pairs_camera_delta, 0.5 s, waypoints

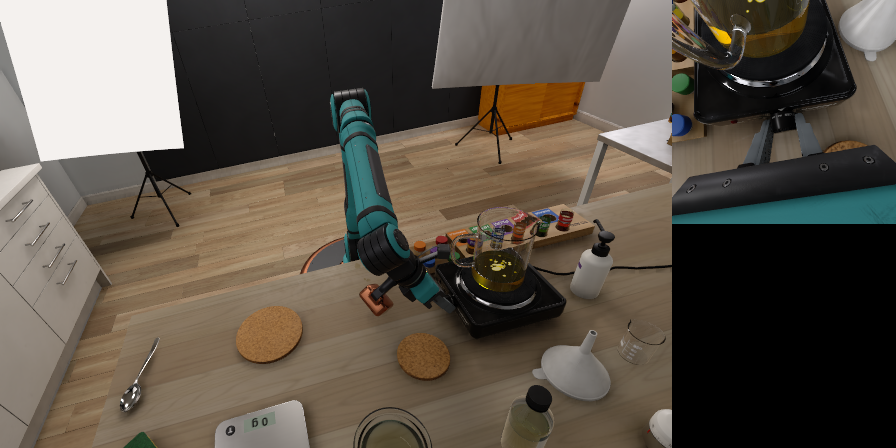R 248 177 822, 69 56 46, 21 46 -86, 31. Base. Camera 1603, -12 -80 -59

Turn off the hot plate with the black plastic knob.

position x=+1 y=+2 z=-2 rotation rx=+23.7 ry=-6.1 rz=+2.8 grip=-31 | base forward=+0 left=+0 turn_left=+0.0
